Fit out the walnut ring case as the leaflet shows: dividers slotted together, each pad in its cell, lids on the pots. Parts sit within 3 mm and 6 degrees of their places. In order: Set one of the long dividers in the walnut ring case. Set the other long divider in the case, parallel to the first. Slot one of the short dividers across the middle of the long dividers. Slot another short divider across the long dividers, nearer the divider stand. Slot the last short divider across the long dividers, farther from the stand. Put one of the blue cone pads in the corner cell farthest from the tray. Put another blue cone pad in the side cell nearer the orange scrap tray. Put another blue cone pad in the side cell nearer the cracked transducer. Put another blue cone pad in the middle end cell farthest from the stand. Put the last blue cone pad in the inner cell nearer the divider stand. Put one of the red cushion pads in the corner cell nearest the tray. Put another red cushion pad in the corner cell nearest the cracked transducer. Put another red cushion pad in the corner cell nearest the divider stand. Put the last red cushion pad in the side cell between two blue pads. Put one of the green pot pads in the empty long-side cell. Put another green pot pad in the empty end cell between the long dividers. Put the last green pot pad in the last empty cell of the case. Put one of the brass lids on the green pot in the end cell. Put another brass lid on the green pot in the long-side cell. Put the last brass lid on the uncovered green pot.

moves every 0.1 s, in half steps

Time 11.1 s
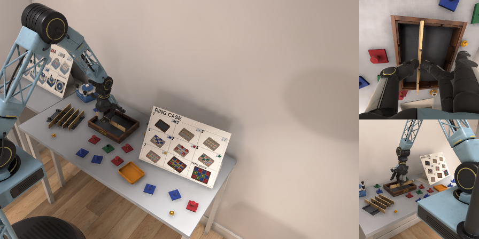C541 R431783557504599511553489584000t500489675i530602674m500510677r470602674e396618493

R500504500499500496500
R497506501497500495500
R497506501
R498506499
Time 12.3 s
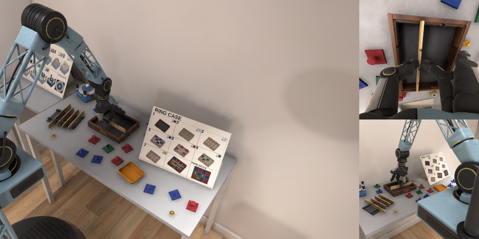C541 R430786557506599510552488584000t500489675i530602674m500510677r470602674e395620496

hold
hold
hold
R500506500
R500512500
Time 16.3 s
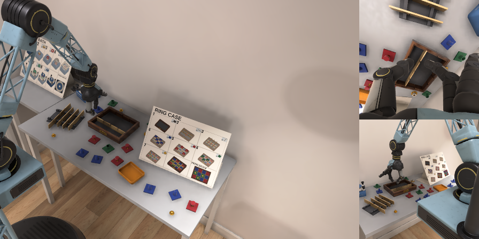C541 R409769560501599510507490599026t500474676i530621661m500523678r470621661e386609485

R417492512499438502500
R419496513499438502500
R421498513500438500500
R419500513498440499500
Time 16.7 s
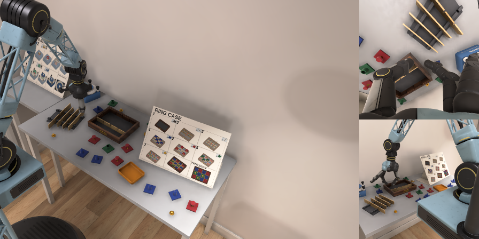C541 R392768562497600509464490593026t500474676i530621661m500523678r470621661e386609484

R419504511498440499500
R421508511497438501500
R419512513499438502500
R416514514500438500500
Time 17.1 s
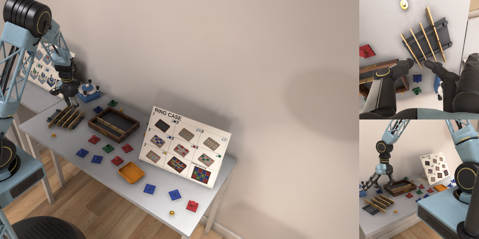C541 R376770565494600506428491569026t500474676i530621661m500523678r470621661e386611487

R412522513500440500500
R410534512500442500500
R423544512500448500500
R441552507500458500500
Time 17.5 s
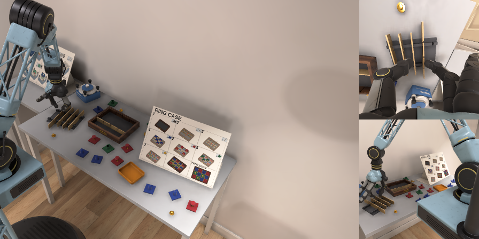C541 R361776567493600503409492540026t500474676i530621661m500523678r470621661e385616496

R465548506500474500500
R482538503
R494522500
R499510497
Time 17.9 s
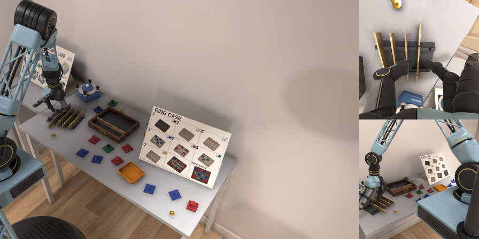C541 R356784567493600502405492529026t500474676i530621661m500523678r470621661e385621503

R502502501500500500500
R502500501
hold
R501502498t500502500i500504496m500499500r500504496
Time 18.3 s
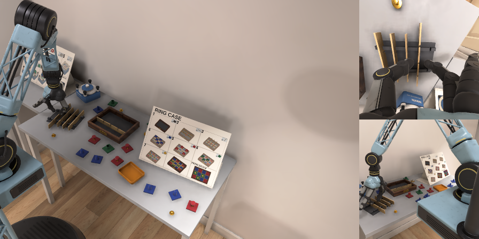C541 R356784568493600502405492529026t500474676i530621661m500523678r470621661e385621503

R500510500t500506500m500496500
R497522501
R497530501t500505500m500495500
R500532500t500506500m500495500
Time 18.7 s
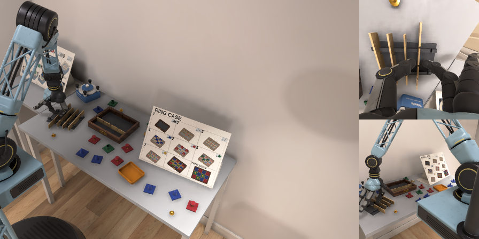C541 R356789568492600502405492529015t500480676i530620661m500519678r470620661e385623506

R501526498t500505500
R500520500t500505500m500495500
Rt500505500m500495500
Rt500505500m500495500
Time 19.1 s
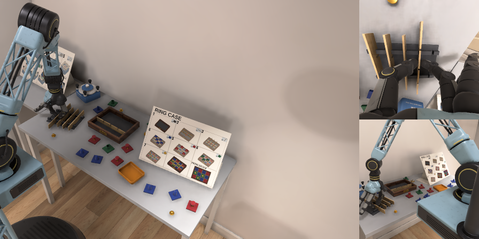C541 R356792568492600502405492529004t500486676i530620661m500513678r470620661e384625509

Rt500505500m500495500
Rt500502500m500499500
Rt500507497i500503497m500490496r500503497
Rt500513493i500499500m500479489r500499500
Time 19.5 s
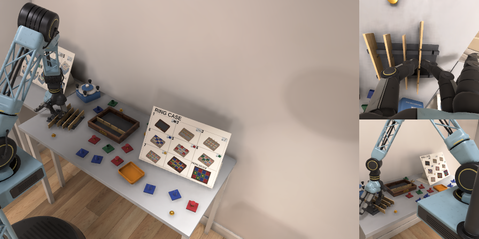C541 R356792568493600502405492529000t500488676i530619662m500511678r470619662e384625509

Rt500518490i500496503m500472484r500496503
Ri500495504m500473485r500495504
Rt500517492i500496503m500473486r500496503
R500494500t500517492i500497502r500497502
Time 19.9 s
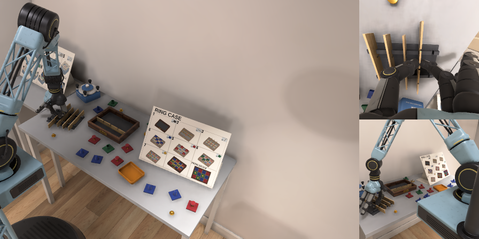C541 R356792568493600502405492529000t500489675i530611668m500510677r470611668e384625509

R500482500
R503462499
R504440499i500501499r500501499
R521426500500512500500
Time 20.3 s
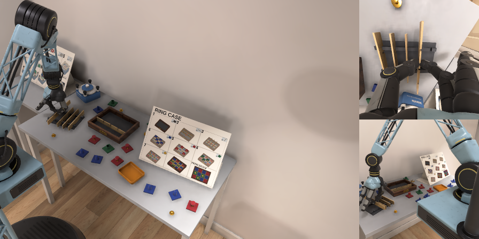C541 R356783568493600502405492529000t500489675i530605672m500510677r470605672e385621504

R546422500500532500500
R573430500499550502500
R590446501499560502500
R598464501499562502500
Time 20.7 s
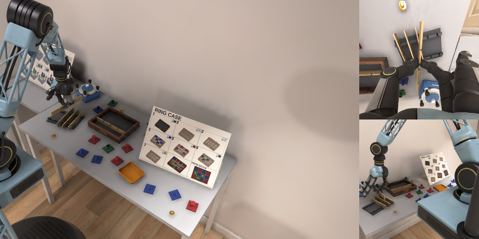C541 R371771568493600505421492560000t500489675i530603673m500510677r470603673e386613492

R596476502499562502500
R594482500499562502500
R590488501500562500500
R590492501498562499500
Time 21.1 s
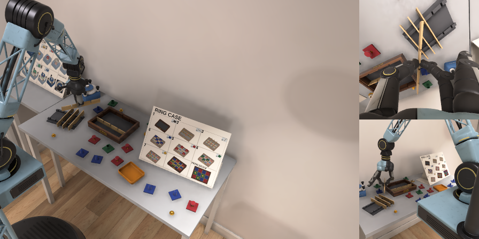C541 R390767568495600508454491588000t500489675i530603673m500510677r470603673e388611487

R587496502498562499500
R590500501500562500500
R590502501502562501500
R592504501500562500500
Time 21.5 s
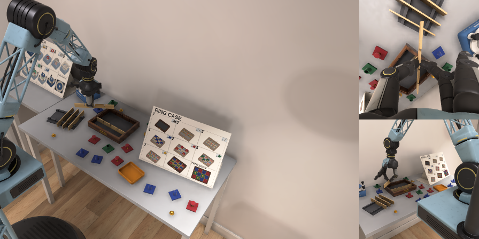C541 R406767568498600509490491599000t500489675i530603673m500510677r470603673e389612487

R594510502500564500500
R597516503500562500500
R600524502502560501500
R592532499500552500500
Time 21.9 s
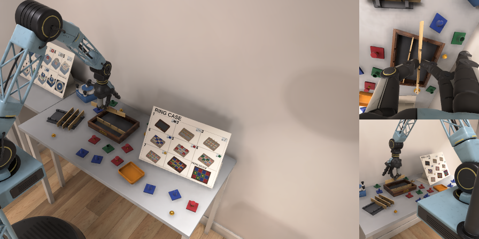C541 R428771569501600509538491592000t500489675i530603673m500510677r470603673e393616491

R577542501501542498500
R550542501501528498500
R527538502
R510524501
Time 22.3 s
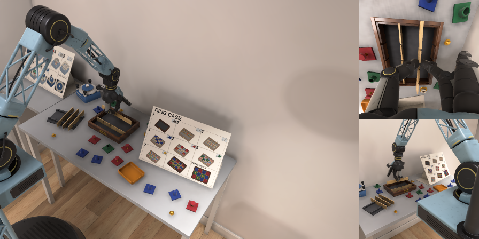C541 R437779569503600509553491584000t500489675i530603673m500510677r470603673e397622497

hold
R498502499
hold
hold
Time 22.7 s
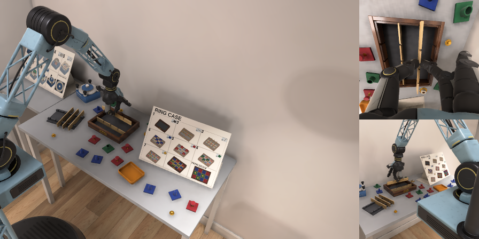C541 R437780569503600509553491584000t500489675i530603673m500510677r470603673e398622498

R500508500503500499500
R498516499505500497500
R498520499
R500516500
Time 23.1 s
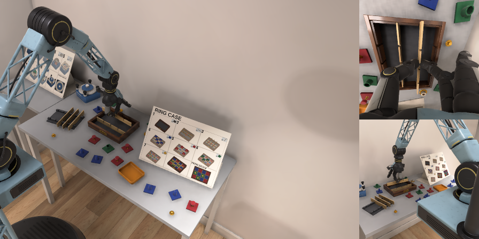C541 R437783569504599511553489584000t500489675i530603673m500510677r470603673e398623498

R503510497
R508504494
R506502495499500497500
R501504498
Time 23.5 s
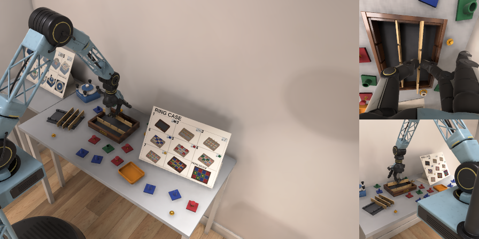C541 R438784568505599511553488584000t500489675i530603673m500510677r470603673e399624499

R497506501497500497500
R498506499
R499506502
R498506499
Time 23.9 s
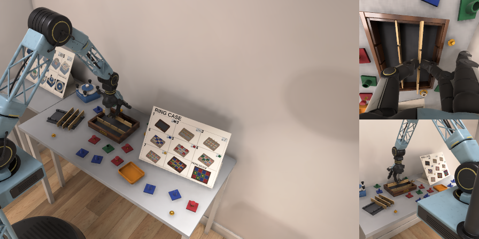C541 R438785568506599509553489584000t500489675i530603673m500510677r470603673e397625501

R499504497
R497502497
R499502502
R505502506
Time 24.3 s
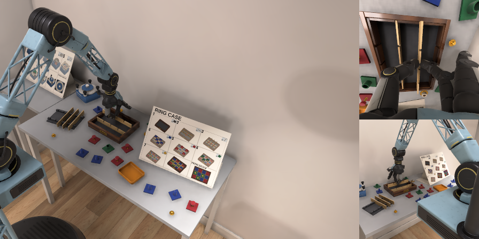C541 R437786568506599509552489584000t500489675i530603673m500510677r470603673e397625501

R503504503
R500504500
hold
hold
hold
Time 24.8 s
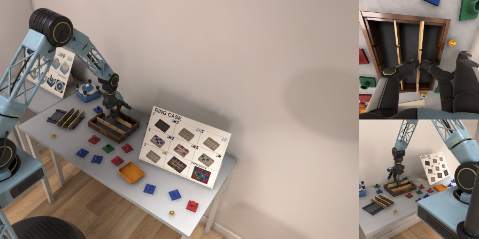C541 R438786569506599509552489584000t500489675i530603673m500510677r470603673e398625502

R499504497
R500510500
R500514500
R500514500
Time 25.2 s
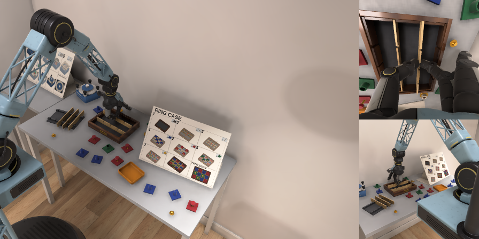C541 R438788569506599509552489584000t500489675i530603673m500510677r470603673e398626502

R498516499
R500518500
R500516500
R500510500
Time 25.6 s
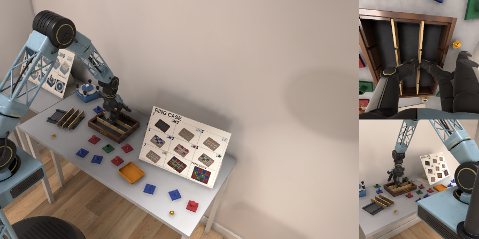C541 R438791568506599509552489584000t500489675i530603673m500510677r470603673e399628504

R500504500
hold
hold
hold
Rt500509497i500502499m500486494r500502499
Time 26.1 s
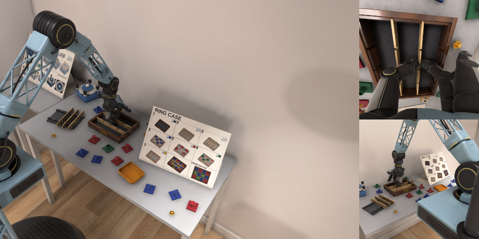C541 R438792569506599509552489584000t500489675i530603673m500510677r470603673e399629504

R500498500t500501500i500501500m500499500r500501500
Rt500499500m500501500
hold
R500498500t500499499i500499501m500500499r500499501
Rt500499499i500500501m500500499r500500501
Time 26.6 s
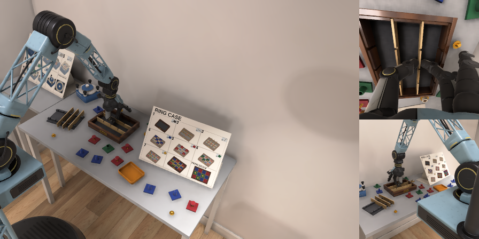C541 R438792569506599509552489584002t500487676i530604673m500513678r470604673e399628504

R501492498t500495499i500502499m500504499r500502499
R501486498t500494500
R500472500t500496500i500505497m500503500r500505497
R498462499i500512492m500501501r500512492
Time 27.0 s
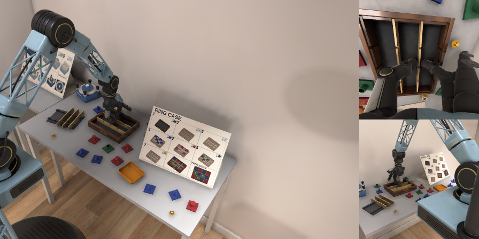C541 R438789568506599509552489584010t500482675i530605672m500516677r470605672e399627503

R498458499t500499501
R500462500i500514489m500500501r500514489
R502476501
Ri500509493r500509493
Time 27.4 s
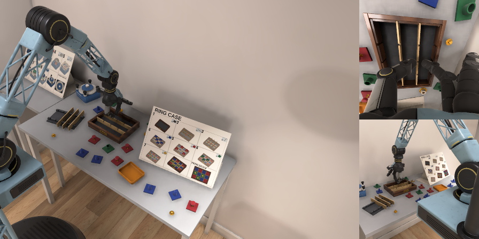C541 R438782569506599509552489584012t500481676i530617664m500516678r470617664e396623499

Ri500508493r500508493
R500500500i500505496r500505496
Ri500503497r500503497
R492490500500498500500t500497500m500503500
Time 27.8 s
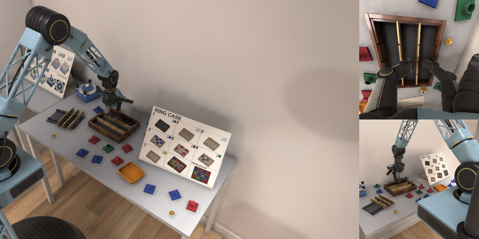C541 R438781568506599509552489584012t500481676i530623658m500516678r470623658e396623499

R477476499500492500500t500493500i500502498m500507500r500502498
R452466500500478500500i500504496r500504496
R429468501500458500500e486472471
R414478501498444499500e492476470
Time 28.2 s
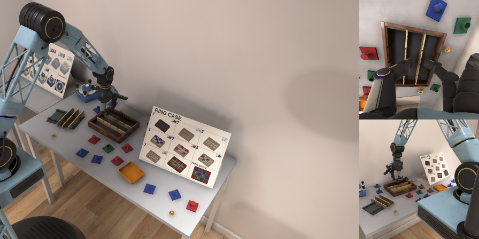C541 R429776569505599510539489591024t500475676i530622659m500523678r470622659e393618495

R412486500498436499500e497482476
R414492501498434499500
R418494502499434502500
R420498500497434501500
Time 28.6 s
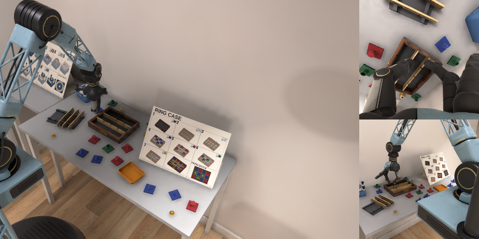C541 R411774569500599510495490599026t500474676i530622659m500523678r470622659e392615491

R424498502497434501500
R422500501497434501500
R422502501500436500500
R424504502500436500500
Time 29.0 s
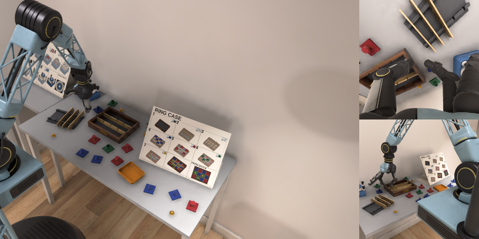C541 R396774569496600508451491587026t500474676i530622659m500523678r470622659e393615490

R420506502500434500500
R418510502498434499500
R412516500498434499500
R411522502498438499500
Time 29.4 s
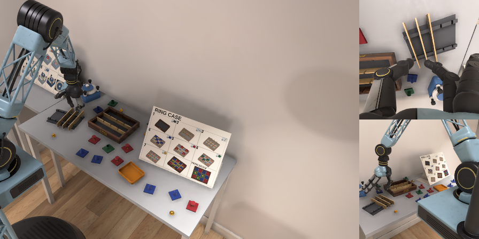C541 R379776569494600505417492555026t500474676i530622659m500523678r470622659e393617493

R420530502500446500500
R439534502499462502500
R462536501499480502500
R485528500
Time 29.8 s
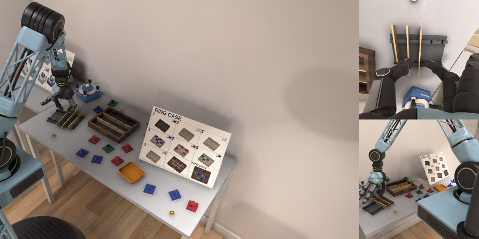C541 R366782569492600502405492529026t500474676i530622659m500523678r470622659e392622500

R496514499
hold
hold
hold
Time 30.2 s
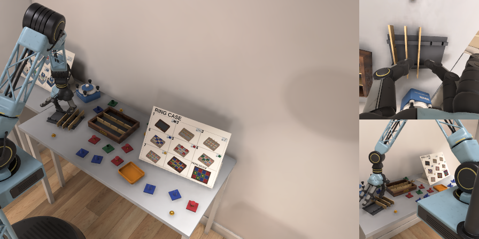C541 R366784569492600502405492529026t500474676i530622659m500523678r470622659e392622502

R500510500t500502500i500503497m500498500r500503497
R498522499t500506500m500495500
R498532499m500495500
R500534500t500506500i500503497m500495500r500503497
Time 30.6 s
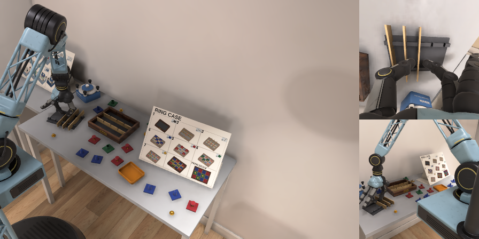C541 R365789569492600502405492529017t500479676i530621660m500519678r470621660e392625504

R500528500t500506500m500495500
R500518500t500506500m500495500
R500508500t500506500m500495500
Rt500506500m500495500
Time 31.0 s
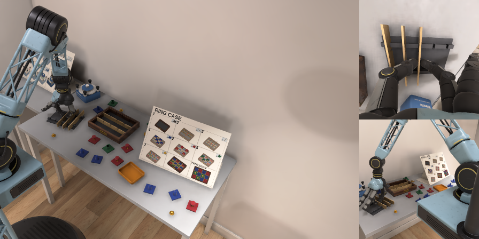C541 R365792569492600502405492529006t500485676i530621661m500514678r470621661e392627507

Rt500506500m500495500
Rt500505500m500494500
Rt500504498m500493497
Rt500510494i500500499m500483491r500500499
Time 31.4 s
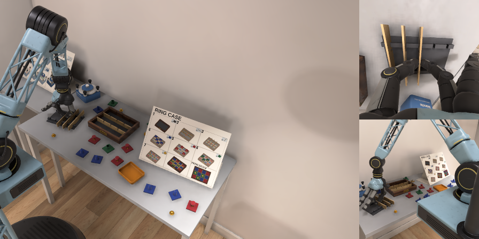C541 R366792569492600502405492529000t500488677i530621661m500511679r470621661e392627507

Rt500517491i500497503m500473485r500497503
Rt500518490i500494505m500472484r500494505
Rt500518491i500494505m500472485r500494505
R500494500i500493505r500493505
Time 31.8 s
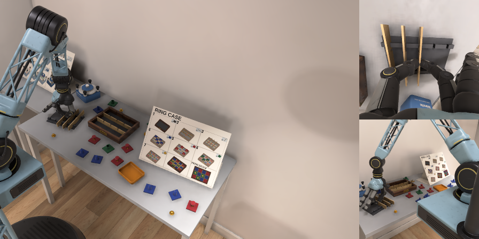C541 R366792569492600502405492529000t500489675i530613666m500510678r470613666e392627507

R500482500i500494504r500494504
R503462499i500496503r500496503
R507442498i500495503r500495503
R531432495500502500500
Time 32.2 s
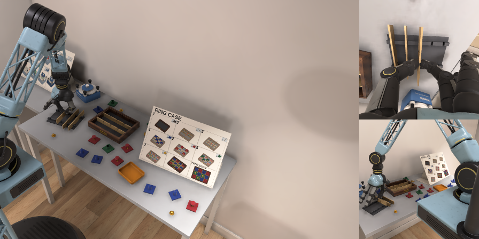C541 R366784569492600503405492529000t500489675i530607671m500510678r470607671e392623502

R566434491500506500500i500498501r500498501
R598446488499510502500i500497501r500497501
R615462487497512501500
R621476487497514501500i500496502r500496502
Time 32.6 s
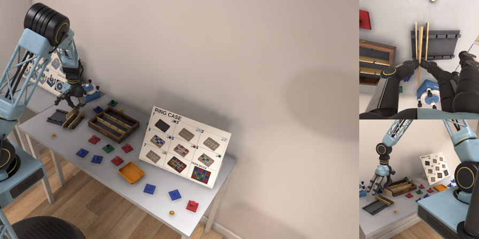C541 R386774567492600503407492536000t500489675i530603673m500510678r470603673e400618490

R624488486497514501500i500494503r500494503
R624494486497516501500
R626498487497514501500
R624502486500514500500i500496501r500496501
